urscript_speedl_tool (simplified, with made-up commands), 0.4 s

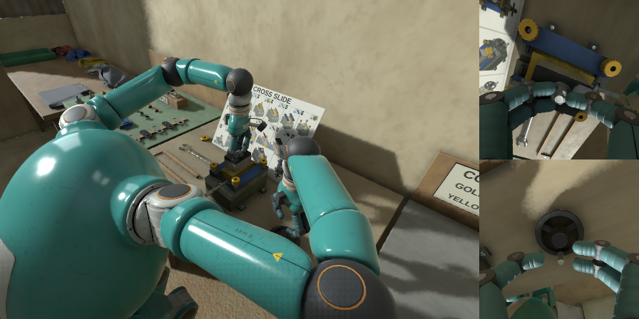R 133 525 406, 0 100 0, 47 0 -88, 32, tips 0 -26 129, 12 24 131, -12 24 131. L 5 460 633, 0 100 1, -40 1 -92, 11, tips 0 16 129, 12 -12 131, -12 -11 131. Base. Camera 1453, 1 61 79, 100 -2 0

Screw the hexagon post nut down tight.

right: speedl(in_tool([0.000, 0.000, 0.000, 0.00, 0.00, 0.00]), a=5)
right: rq_move(190)
right: set_thumb([0.000, 0.000, 0.000])
right: set_index([0.000, 0.000, 0.000])
right: set_middle([0.000, 0.000, 0.000])
left: speedl(in_tool([0.000, 0.000, -0.005, 0.00, 0.00, 0.00]), a=5)
left: rq_move(222)
left: set_thumb([0.000, 0.056, 0.033])
left: set_index([0.000, -0.057, 0.037])
left: set_middle([0.000, -0.055, 0.036])
set_base([0.000, 0.000, 0.000])
